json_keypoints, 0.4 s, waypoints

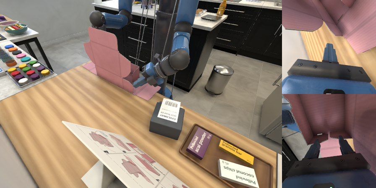R 426 -111 885, 1 0 -100, 100 4 1, 62. L 510 219 901, 34 -67 -66, -41 53 -75, 0. Base. Camera 890 534 1293, -59 -44 -68, -62 79 2
{"right": {"points": [425.4, -111.0, 1005.1, 385.6, -112.6, 884.8, 467.3, -109.0, 885.5]}, "left": {"points": [468.8, 299.3, 980.1, 505.5, 224.1, 893.5, 513.7, 213.6, 908.4]}, "base": [0.0, 0.0, 0.000]}

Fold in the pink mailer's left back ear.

{"right": {"points": [425.9, -111.6, 996.5, 384.9, -113.2, 876.4, 467.2, -109.9, 876.5]}, "left": {"points": [492.9, 259.5, 949.2, 529.6, 185.0, 862.0, 537.9, 174.4, 876.9]}}
